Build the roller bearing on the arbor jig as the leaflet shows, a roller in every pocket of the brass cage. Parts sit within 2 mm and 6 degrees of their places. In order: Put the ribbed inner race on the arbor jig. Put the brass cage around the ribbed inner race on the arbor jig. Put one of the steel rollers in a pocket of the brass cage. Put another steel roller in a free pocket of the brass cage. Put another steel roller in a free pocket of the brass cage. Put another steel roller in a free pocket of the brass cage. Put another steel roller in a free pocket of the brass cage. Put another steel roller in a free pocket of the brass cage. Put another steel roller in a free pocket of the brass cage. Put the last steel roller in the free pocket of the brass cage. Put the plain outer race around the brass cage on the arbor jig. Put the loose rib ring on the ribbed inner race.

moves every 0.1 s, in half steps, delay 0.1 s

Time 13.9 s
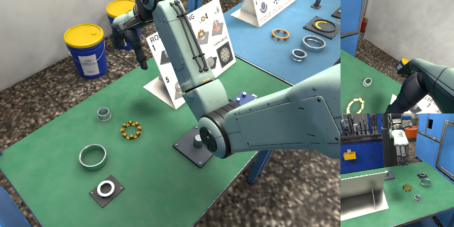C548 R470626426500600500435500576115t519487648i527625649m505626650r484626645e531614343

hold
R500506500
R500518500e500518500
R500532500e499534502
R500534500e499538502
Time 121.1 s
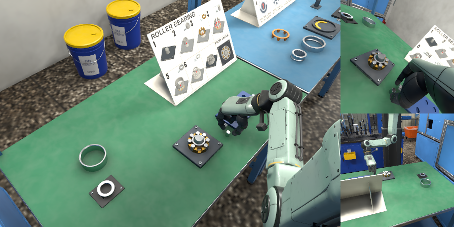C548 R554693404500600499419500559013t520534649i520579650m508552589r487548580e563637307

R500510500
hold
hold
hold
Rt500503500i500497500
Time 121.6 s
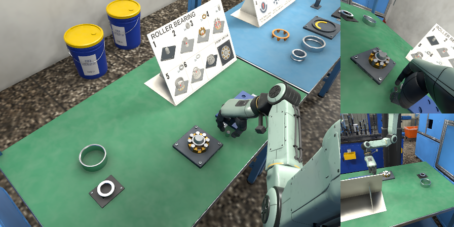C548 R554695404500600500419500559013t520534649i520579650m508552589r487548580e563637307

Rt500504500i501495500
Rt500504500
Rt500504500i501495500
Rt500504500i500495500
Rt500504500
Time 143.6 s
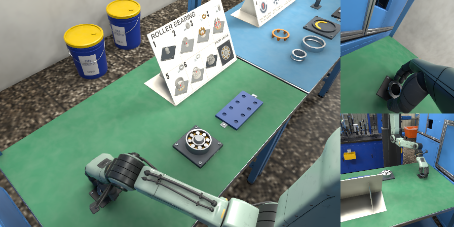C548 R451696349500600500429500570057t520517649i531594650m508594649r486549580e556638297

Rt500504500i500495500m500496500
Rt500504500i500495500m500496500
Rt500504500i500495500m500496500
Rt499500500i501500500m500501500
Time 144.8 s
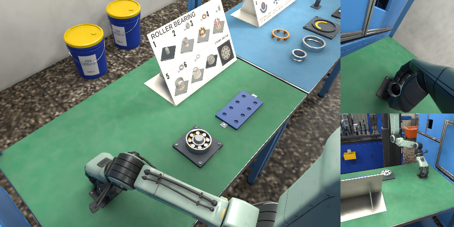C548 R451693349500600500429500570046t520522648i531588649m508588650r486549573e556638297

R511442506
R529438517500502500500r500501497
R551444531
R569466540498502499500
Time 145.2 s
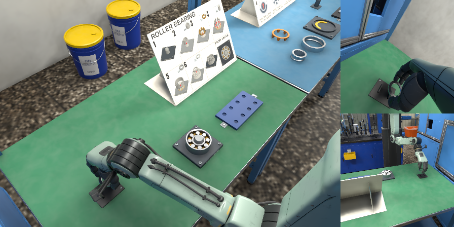C548 R456681352499600500429499571046t520522649i531587649m508588650r486550570e557638297

R582486547t501510499r500501498
R587498550501502498500
R586500551
R586502551501502498500
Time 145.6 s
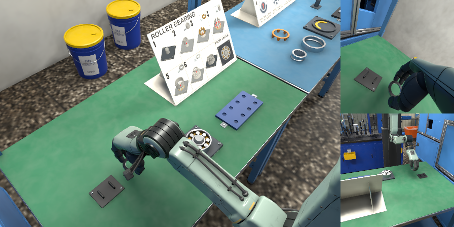C548 R474678362499600500430500571046t520522649i531587649m508588650r486551568e564638292

R587502550
R587502550501502498500
R587502550501504498500
R584500550
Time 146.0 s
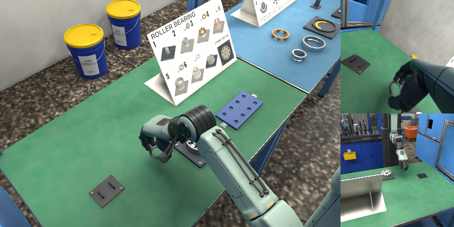C548 R494678373499600500431500572046t520522649i531587649m508588650r486551568e567637286

R584502550501502498500
R584502550
R582502549501502498500
R575502543
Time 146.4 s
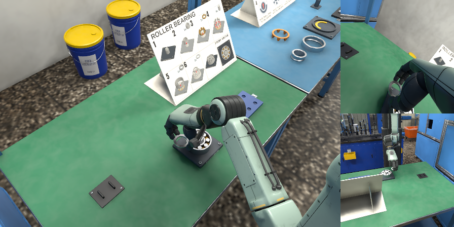C548 R513679384499600500432499573046t520522649i531587649m508588650r486551568e564637285

R564506538
R544514527499502497500
R527518516
R512512506
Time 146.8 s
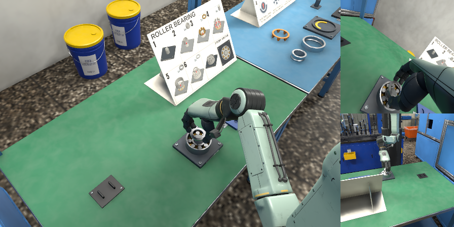C548 R525681391499600499432500574046t520522649i531587649m508588650r486551568e561638288

hold
hold
R500500500501500498500
R500500500
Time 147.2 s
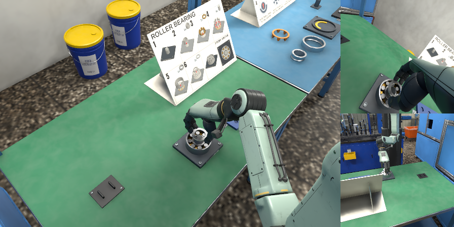C548 R526682392500600500433500574046t520522649i531587649m508588650r486551568e561638289

hold
hold
R500510500
R499522502
R499524502
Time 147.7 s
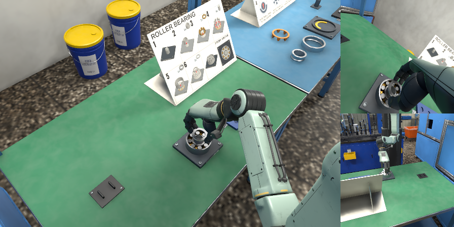C548 R526683392501600500432500574046t520522649i531587649m508588650r486551567e561638289

R500518500
R500510500
hold
hold
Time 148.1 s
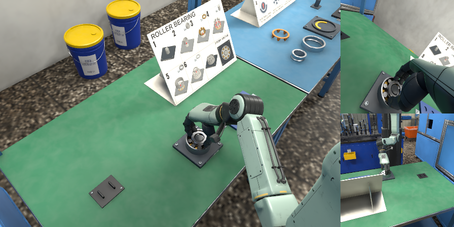C548 R526687392500600500432501574046t520522649i531587649m508588650r486551567e561638288

Rt501508499i499496500m500496499
Rt500503500i500499500m500499500
Rt500499500i500501500m500501500
hold
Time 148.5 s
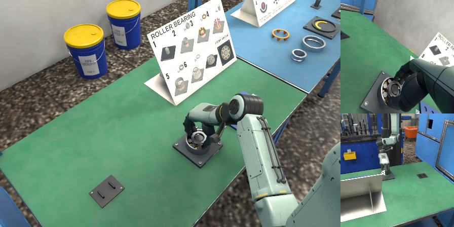C548 R526687392500600500432500574047t520522649i531588650m508589650r486551568e561638288

Rt500499500i500501500m500501500
Rt500498500
Rt500496500i500503500m500503500
Rt500494500i500504500m500504500
Rt500493500
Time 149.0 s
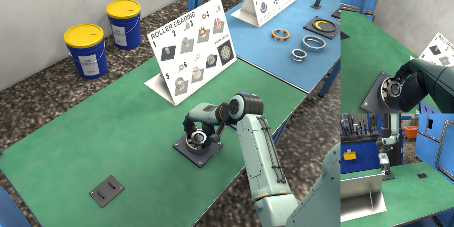C548 R526687392500600500432500574051t520521649i531591650m508592650r486551567e561638289

Rt500493500
Rt500492500
Rt500492500
R501500498t500492500
R501486498t500493500
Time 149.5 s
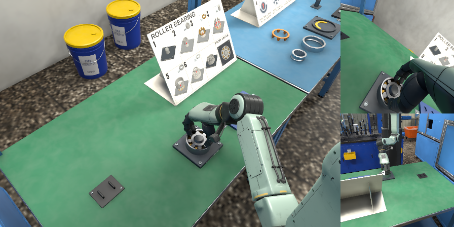C548 R526686392501600500432500574059t520515649i531592650m508594650r486551567e561638289

R498466499t500501500
R499446502t500504500r500498505
R500434500t500505500r500499506
R504422502t500504500r500500508
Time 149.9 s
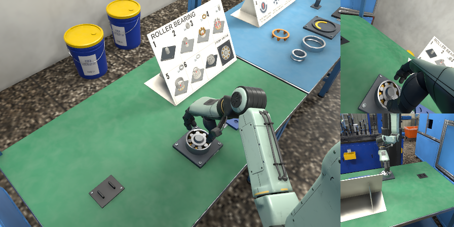C548 R526678392500600500433500574060t520515649i531594650m508594650r486550570e561638289

R510418503r500499507
R527438505
R545464505r500498503
R546482506r500499502
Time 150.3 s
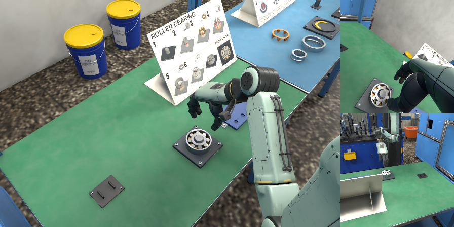C548 R530663392500600500433500574057t520518649i531594650m508595650r486549578e561638294

R536494505i499501500
R519500503
R505502503500500500500
R500500500
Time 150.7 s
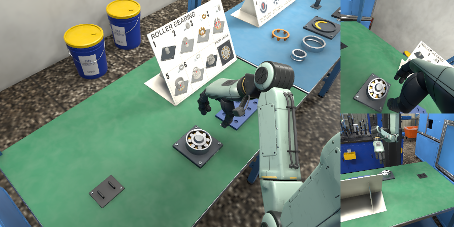C548 R537661393500600500432500574057t520518649i530594650m508595650r486548580e560638295

hold
R500500500
hold
hold
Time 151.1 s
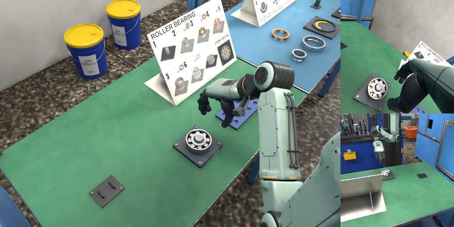C548 R537661393500600500433500574058t520518649i530594650m508595650r486548580e560638295

hold
hold
hold
hold
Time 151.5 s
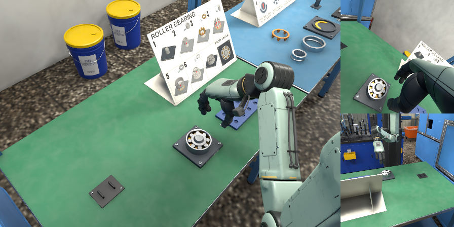C548 R537661393500600500433500574058t520518649i530594650m508595650r486548580e560638295

hold
hold
hold
hold
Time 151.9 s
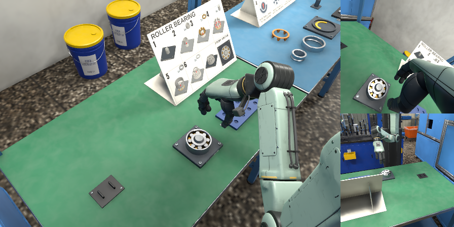C548 R537661393500600500433500574058t520518649i530594650m508595650r486548580e560638295

done
